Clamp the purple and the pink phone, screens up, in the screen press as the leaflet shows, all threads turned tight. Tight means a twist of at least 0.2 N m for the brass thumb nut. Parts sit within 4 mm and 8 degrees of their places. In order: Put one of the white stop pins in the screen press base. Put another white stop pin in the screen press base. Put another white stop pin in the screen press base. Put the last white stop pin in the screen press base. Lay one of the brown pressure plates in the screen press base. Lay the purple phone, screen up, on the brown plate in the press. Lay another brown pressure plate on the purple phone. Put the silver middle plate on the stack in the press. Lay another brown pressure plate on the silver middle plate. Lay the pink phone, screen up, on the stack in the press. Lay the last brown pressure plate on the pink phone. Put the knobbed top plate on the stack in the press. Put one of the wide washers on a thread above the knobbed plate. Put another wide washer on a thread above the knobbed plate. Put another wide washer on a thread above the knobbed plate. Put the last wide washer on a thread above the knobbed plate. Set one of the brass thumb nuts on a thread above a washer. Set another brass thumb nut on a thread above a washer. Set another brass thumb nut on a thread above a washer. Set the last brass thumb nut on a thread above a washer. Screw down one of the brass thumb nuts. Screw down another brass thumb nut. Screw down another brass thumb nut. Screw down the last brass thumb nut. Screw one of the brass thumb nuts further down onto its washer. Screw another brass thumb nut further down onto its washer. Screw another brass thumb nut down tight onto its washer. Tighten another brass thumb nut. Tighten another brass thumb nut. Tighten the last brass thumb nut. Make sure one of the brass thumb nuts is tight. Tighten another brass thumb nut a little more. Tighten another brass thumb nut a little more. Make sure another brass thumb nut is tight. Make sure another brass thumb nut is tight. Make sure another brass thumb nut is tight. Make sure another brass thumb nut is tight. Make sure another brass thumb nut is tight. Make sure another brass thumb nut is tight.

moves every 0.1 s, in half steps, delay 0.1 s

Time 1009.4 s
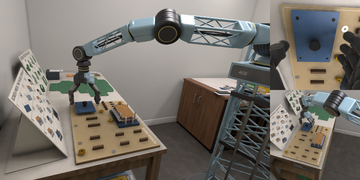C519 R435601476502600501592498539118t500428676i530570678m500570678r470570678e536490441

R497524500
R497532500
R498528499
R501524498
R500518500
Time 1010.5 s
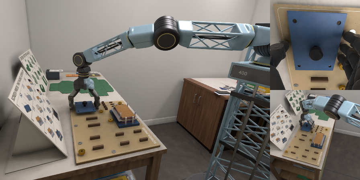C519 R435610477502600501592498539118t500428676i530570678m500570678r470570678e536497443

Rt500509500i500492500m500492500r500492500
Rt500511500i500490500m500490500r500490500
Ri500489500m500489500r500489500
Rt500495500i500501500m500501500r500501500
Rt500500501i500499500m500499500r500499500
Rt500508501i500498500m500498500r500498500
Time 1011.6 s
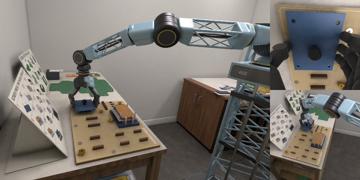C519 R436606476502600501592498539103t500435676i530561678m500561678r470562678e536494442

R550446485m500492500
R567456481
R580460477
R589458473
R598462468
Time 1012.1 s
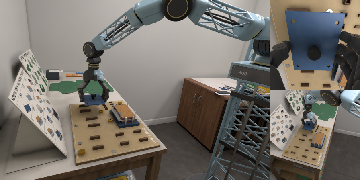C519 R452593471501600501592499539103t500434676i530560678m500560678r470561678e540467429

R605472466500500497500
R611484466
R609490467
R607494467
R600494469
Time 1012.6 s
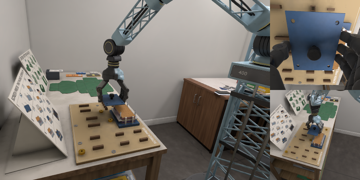C519 R483588462501600501592499539103t500434676i530560678m500560678r470561678e552438417

R579498475
R557504483
R531518492
R511528496
R503522500
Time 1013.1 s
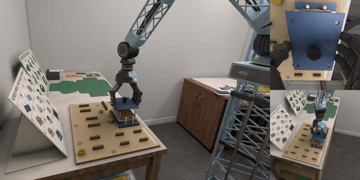C519 R496591458502600501592498539103t500434676i530560678m500560678r470561678e555433415

hold
hold
hold
R500500500
hold
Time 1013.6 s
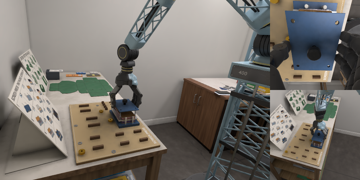C519 R496593458502600501592498539103t500434676i530560678m500560678r470561678e555434415

R500500500
hold
hold
hold
R502502501
R502506501
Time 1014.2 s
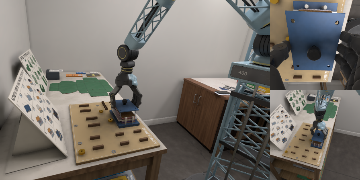C519 R496593458502600501592498539103t500434676i530560678m500560678r470561678e554434415

R502506501
R500504500
R500506500
R500510500
hold
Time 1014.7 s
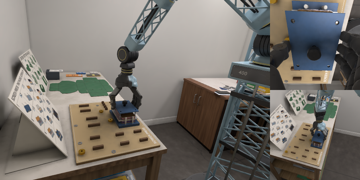C519 R496596458502600501592498539103t500434676i530560678m500560678r470561678e553436415

hold
hold
hold
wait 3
R500496500
hold
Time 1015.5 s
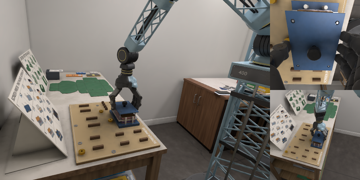C519 R496596458502600501592498539103t500434676i530560678m500560678r470561678e553436415

hold
hold
R502508501
R502516501
R500520500
R498514499
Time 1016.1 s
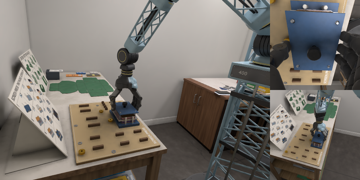C519 R496598458502600501592498539103t500434676i530560678m500560678r470561678e552438416

R501508498
hold
hold
hold
R500500500t500507500i500496500m500496500r500496500
R500502500t500501500i500500501m500500501r500500501
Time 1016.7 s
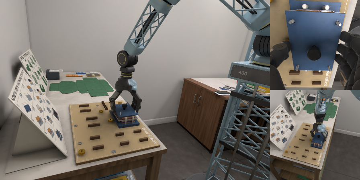C519 R496600458502600501592498539103t500434676i530560678m500560678r470561678e552438416

Rt500499500i500501500m500501500r500501500
R500498500i500501500m500501500r500501500
Rt500499501i500501500m500501500r500501500
Rt500499500i500501500m500501500r500501500
Rt500495500i500505500m500505500r500505500
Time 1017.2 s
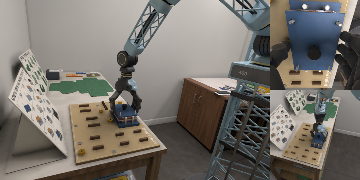C519 R496600458502600501592498539107t500432676i530562678m500563678r470563678e552439416

Rt500493500i500508500m500508500r500508500
Rt500495500
hold
Rt500500499
R500490500
R500476500
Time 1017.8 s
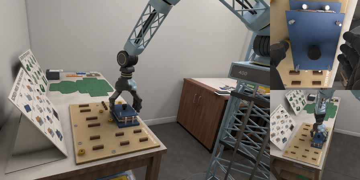C519 R496600458502600501592498539119t500427676i530570678m500570678r470570678e552439416

R500460500
R502448501
R500448500
R501460498
R500476500
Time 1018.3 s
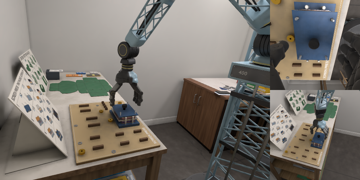C519 R496588458502600501592498539120t500427676i530570678m500570678r470570678e556432415

hold
hold
hold
hold
Rt500499501i500505500m500502500r500504500
Rt500493502i500517498m500507501r500519497
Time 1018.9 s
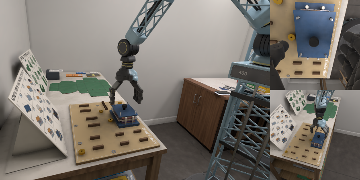C519 R496587458502600501592498539120t500427676i530570678m500570678r470571678e557430414

Rt500489502i500535491m500514501r500537490
Rt500485501i500543484m500517500r500539486
Rt500490500i500533485m500513499r500535482
Rt500495500i500519488r500521486
Rt500495499i500511492r500512491
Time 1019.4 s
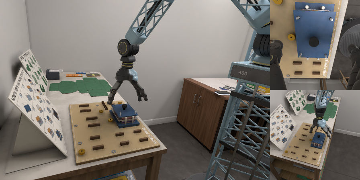C519 R496587458502600501592498539152t500412677i530618662m500590678r470620661e557430414

hold
Rt500497499
R500498497t500503499m500496500
R497498495500498500500t500508499m500492500
R493500489500496500500t500510499m500490500
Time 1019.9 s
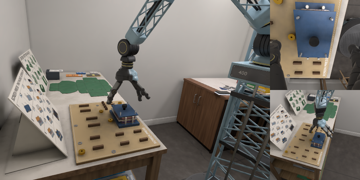C519 R496586458502600501592498539152t500410677i530624657m500588678r470625656e557430414

R490500487500494500500t500510500m500490500
R489500482500492500500t500509500m500490500
R487500481500490500500t500508500m500489500
R485500477500488500500t500506500m500489500
R481500473500488500500t500506500m500489500
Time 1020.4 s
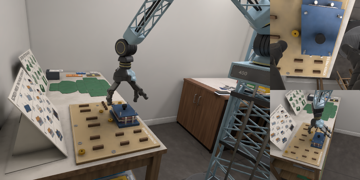C519 R493586454502600501589498546124t500424676i530624657m500572678r470625656e557431412

R481500470500486500500t500506500m500489500
R479500469500484500500t500507500m500489500
R478500468499484502500t500508499m500489499
R478500468499486502500t500508499m500489500
R478500468499484502500t500509499m500489498
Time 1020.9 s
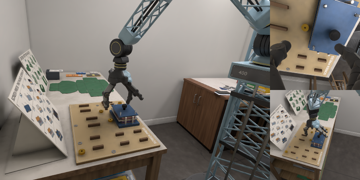C519 R487587445502600501581498558095t500435676i530624657m500553678r470625656e557433409

R476498466500484500500t500509500m500488493
R478500468500484500500t500509500m500488488
R478502468500484500500t500509500m500489485
R479504469499484502500t500509500m500490489
R478504468499486502500t500510497m500490494
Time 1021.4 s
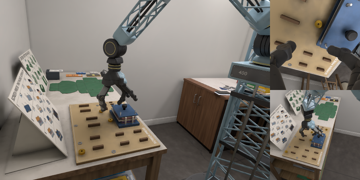C519 R481587436501600501571498570065t500446676i530624657m500535662r470625656e556436406

R478504468500486500500t500511492m500490498
R477506465500484500500t500511487m500494499
R479506466499484502500t500511484m500494499
R479508469499484502500t500510489m500495500
R478508471500484503500t500509494m500496500
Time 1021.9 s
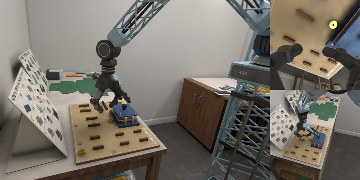C519 R476588428501600501562499579039t500463662i530624657m500525660r470625656e555439404

R478510468500486500500t500507498
R479510466500486500500t500506500
R479512469499486502500t500505501
R478514471499484502500t500503501
R479514472500484500500t500502499i500499501m500496498r500498502
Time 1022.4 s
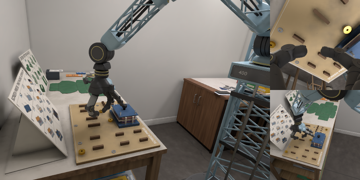C519 R469592419501600501548499588026t500473658i530624657m500522660r470625656e553445401

R478516471500486500500t500501500i500501500m500499500r500500501
R481516470499486502500m500499500
R481516470499486502500t500503499i500497502m500497499r500498502
R479518472499486502500t500502500i500499501m500501500r500499500
R481518470500486500500t500503500i500502498r500501499
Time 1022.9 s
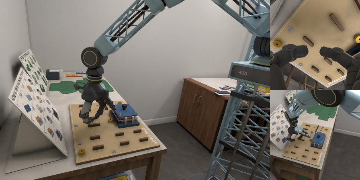C519 R464596412501600500537499593021t500474657i530622660m500519659r470623658e551450399

R479516472500488500500
R481518470499486502500i500503497r500505496
R479518472499486502500i500503497r500504497
R481518473499486502500r500502498
R482516472499488502500
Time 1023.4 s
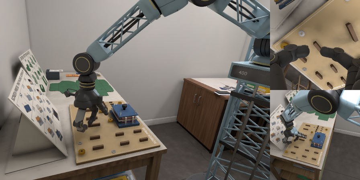C519 R458601403501600500524500597021t500476658i530622659m500521660r470625656e548460398

R484514476500488500500
R486514480500490500500
R487512481499492502500
R490512484499492502500
R492514488500494500500
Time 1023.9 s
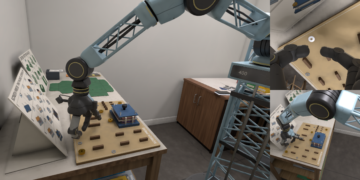C519 R454605397500600500515500599021t500476658i530622659m500521660r470623659e547466397

R492516491500496500500
R495518493
R498518496499498502500
R498514499
R500510500
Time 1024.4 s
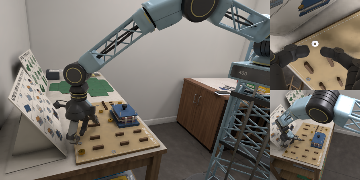C519 R453609396500600500512500599021t500476658i530622659m500521660r470623659e546470397

R500506500
hold
hold
R502502501
R502514501
R504526501
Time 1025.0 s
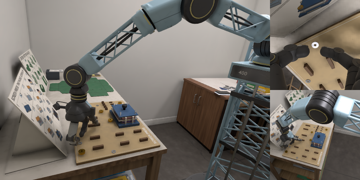C519 R453610396500600500512500599021t500476658i530622659m500521660r470623659e545472397

R503528500
R500520500
hold
R500502500
hold
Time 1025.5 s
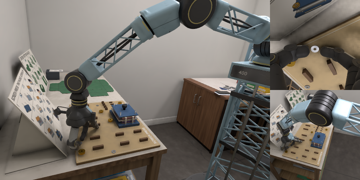C519 R454615396500600500512500599021t500477658i530622659m500521660r470623659e545475397

hold
Rt500502500i500502498m500499500r500502498
Rt500505500m500496500
hold
Rt500504500m500496500
Rt500503500i500503497m500496500
Rt500503500m500496500
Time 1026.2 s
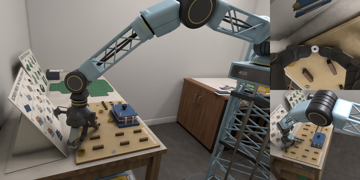C519 R454615396500600500512500599012t500481658i530622660m500517660r470622659e545475397

Rt500503500m500496500
Rt500504500m500496500
Rt500500499m500499499
Rt500501498i500500499m500496497r500499500
Rt500502498i500496503m500495497r500495504
R500494500i500494505r500493505
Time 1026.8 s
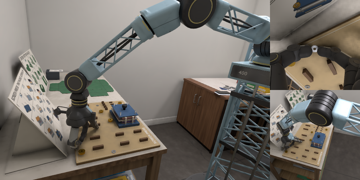C519 R454615396500600500512500599009t500482658i530620661m500514659r470620661e545475397

R500484500t500503499i500494505r500494505
R502470501i500496503r500496503
R505458507500498500500i500497502r500499501
R515454526500494500500
R526460546500490500500i500498501r500499501
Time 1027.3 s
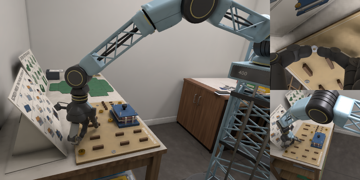C519 R454608397500600500511500599009t500482658i530612668m500514659r470612667e546467397

R536464565498488499500i500497502
R543466573498488499500i500496502
R549466581501486498500i500496503
R554464588501482498500
R556462595501482498500i500497502
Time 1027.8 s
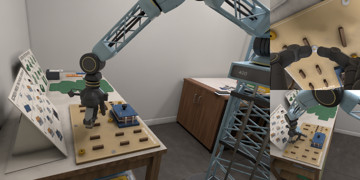C519 R465599416500600500499500600009t500482658i530608670m500514659r470610669e549448408

R554462596501482498500i500501499
R556466595500482497500
R556472595500484497500i500501499
R556480598501484498500i500498501
R559488597500482500500
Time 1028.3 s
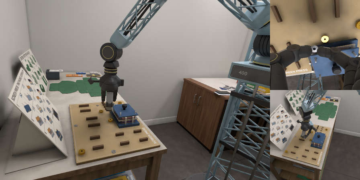C519 R480590442500600500482500598009t500482658i530607670m500514659r470610669e554432425

R559492597500480500500i500497502m500496499
R557496599500482497500
R554500594500484497500
R549504584501486498500
R539508565501488498500
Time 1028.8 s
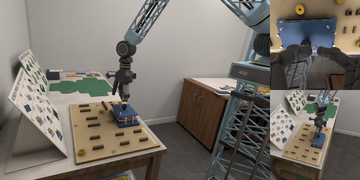C519 R495589467500600500466500594009t500482658i530604673m500514660r470610669e558425444

R526514543501492498500
R513524522500496500500
R505530507
R502522501t500504498i500500499m500495497
hold
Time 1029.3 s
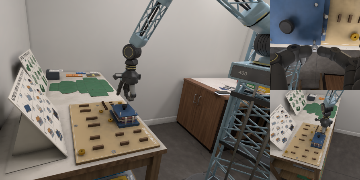C519 R500594476500600500461500592009t500482658i530604673m500514660r470610669e557427450

hold
Ri500497501
hold
R498504499
R500506497
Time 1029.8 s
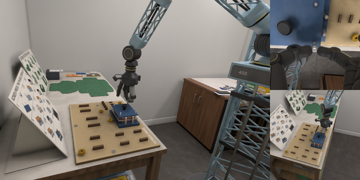C519 R500595476500600500461500592009t500482658i530600673m500514660r470610669e556428450

R500508497
R501508498
R500508500
R500510500
R500512500
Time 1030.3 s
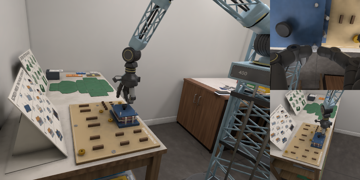C519 R500597475500600500461500592009t500482658i530600673m500514660r470610669e555429450

R500512500
R500512500
R500510500
R502506501
hold
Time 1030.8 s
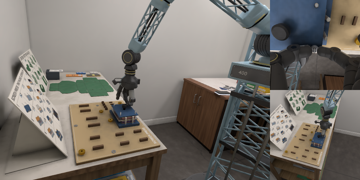C519 R500600475500600500461500592009t500482658i530600673m500514660r470610669e554431451

R501500498
hold
hold
hold
R502502501t500502499m500497499
Rt500499500m500499500r500501500
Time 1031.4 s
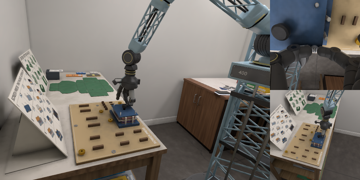C519 R500600475500600500461500592009t500482658i530600673m500514660r470610669e554432451

Rm500501500
hold
Rt500498500i500503498m500503500r500502499
Rt500495500i500513493m500506500r500508494
Ri500515491m500506500r500510492
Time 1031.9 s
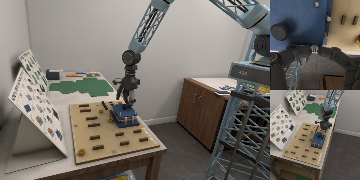C519 R500601475500600500461500592013t500480658i530604671m500517660r470612667e554432451

Ri500514491r500510492
Ri500513490r500508493
R500496500
R500480500i500507494r500503497
R497464500
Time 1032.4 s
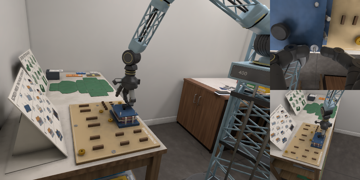C519 R500600475500600500461500592021t500477658i530622659m500521660r470623658e554431451

R482458506
R464464511
R448484518
R438504523
R427518527
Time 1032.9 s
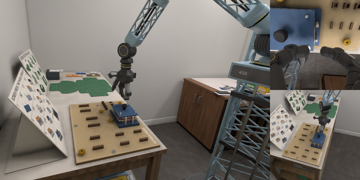C519 R490593479500600500461500592021t500476658i530624657m500521660r470624657e554432450

R414524529
R407530531
R406534533
R408536534
R412536533
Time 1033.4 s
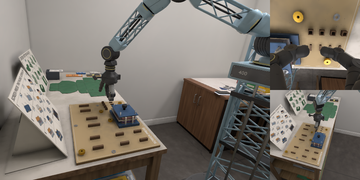C519 R466601487501600500461501592021t500476658i530624657m500521660r470624657e544454455

R424532527
R439530522
R461528514
R482530506
R494518500
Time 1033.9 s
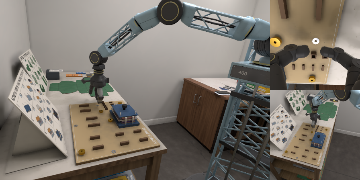C519 R452608492501600500461501592021t500476658i530624657m500521660r470625657e540471459

hold
R500498500
hold
R500502500
R499512502
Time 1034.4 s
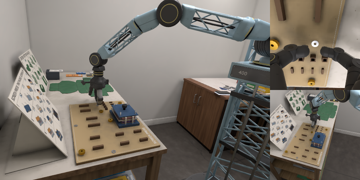C519 R452610492500600500461500592021t500476658i530624657m500521660r470625657e539473459

R499524502
R499528502
R500522500
hold
R500502500
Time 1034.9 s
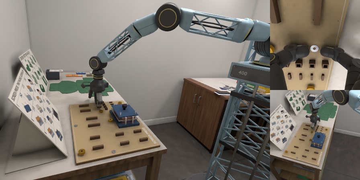C519 R451615492500600500461500592021t500476658i530624657m500521660r470625657e539478459

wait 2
Rt500504500m500497500
Rt500505500m500495500
hold
Rt500504500m500495500
Rt500503500m500495500
Rt500503500m500495500
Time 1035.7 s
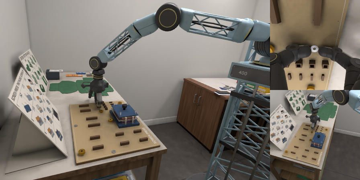C519 R451615492500600500461500592013t500480658i530624657m500517660r470625657e539478459

Rt500504500m500495500
Rt500499500m500499500
Rt500501499i500498502m500497498r500498502
Rt500502498i500494505m500495497r500493506
R500498500i500493506
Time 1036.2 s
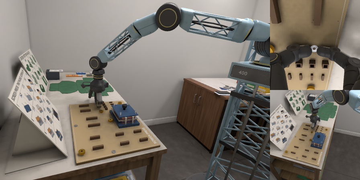C519 R451615492500600500461500592009t500481658i530624657m500514660r470624657e539478459

R500492500t500503499i500492506r500492506
R501478498500498500500i500492506r500492506
R504462498i500492506r500492506
R513454490500500500500t500504498i500492505m500495498r500492505
R528454477i500492505r500492505
